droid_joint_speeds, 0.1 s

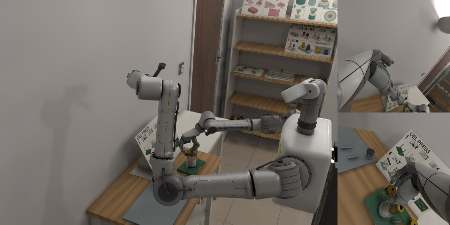R joints 22 58 -29 102 53 -57 13, 645 -402 155, -2 -2 -100, 94 35 -2, 32, tips 15 26 134, 26 75 135, 6 74 134, -11 45 62. L joints 71 35 3 105 74 -87 73, 652 108 767, -4 -89 -45, -98 13 -16, 104, tips 9 10 133, 25 -112 135, 7 -113 135, -11 -113 131. Torso joints 856. Base. Camera 102 1242 1252, 34 -83 -44, -92 -39 3

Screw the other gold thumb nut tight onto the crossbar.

[0.58, 0.05, -0.18, -0.77, 1.87, -0.52, -2.93, 0.68, 0.000, 0.000, 0.000, 0.000, 0.000, 0.000, 0.000, 0.000, 0.000, 0.000, -0.007, 0.017, 0.00, 0.00, 0.00, 0.00, 0.00, 0.00, 0.00, 0.00, 0.000, 0.000, 0.000, 0.000, 0.000, 0.000, 0.000, 0.000, 0.000, 0.000, 0.000, 0.000, 0.000, 0.000, 0.000, 0.00]
